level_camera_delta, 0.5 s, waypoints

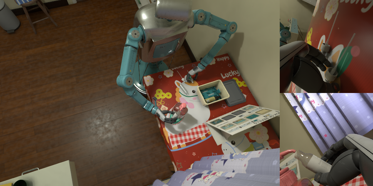R 287 1236 324, 100 5 1, 3 -32 -95, 25, tips 15 25 125, 22 65 126, 4 65 125. L 491 1374 687, 11 91 -41, 96 1 28, 41, tips 15 -19 124, 21 -75 125, 5 -75 125. Base. Camera 2061, 3 93 38, 100 -3 0

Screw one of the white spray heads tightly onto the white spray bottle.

R500500500500500500485t502520495i499487496m500495498 L500501500500500499496t500497500i500503500m500504500 B500500500
